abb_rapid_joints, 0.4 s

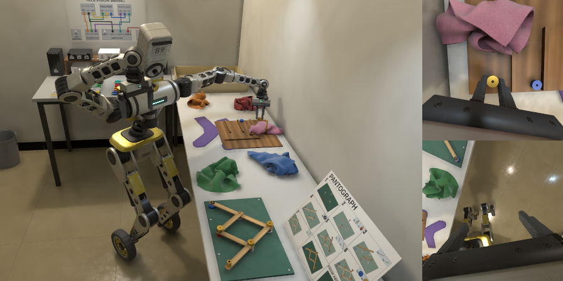R joints 157 49 -115 93 -46 116 -136, 331 -268 421, 0 0 -100, 0 -100 0, 110. L joints 87 97 -104 51 -62 80 78, 247 695 42, 19 -23 -95, -77 -63 0, 24. Torso joints 330. Base. Camera 1333 -947 999, -58 64 -51, 72 69 5
T_ROB_R: MoveAbsJ [156.8,49.1,-114.9,92.8,-46.1,115.8,-135.6], vmax, fine, tool0;
T_ROB_R: g_MoveTo 110.0;
T_ROB_L: MoveAbsJ [87.3,97.2,-104.0,50.6,-61.7,80.3,78.2], vmax, fine, tool0;
T_ROB_L: g_MoveTo 23.8;
Set_torso [330.2];
Set_base [0.0,0.0,0.0];

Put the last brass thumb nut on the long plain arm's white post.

T_ROB_R: MoveAbsJ [156.9,49.3,-115.1,93.3,-46.2,115.4,-135.5], vmax, fine, tool0;
T_ROB_L: MoveAbsJ [91.1,113.0,-90.0,75.4,-79.9,90.0,96.6], vmax, fine, tool0;
T_ROB_L: g_MoveTo 0.4;
Set_torso [332.3];
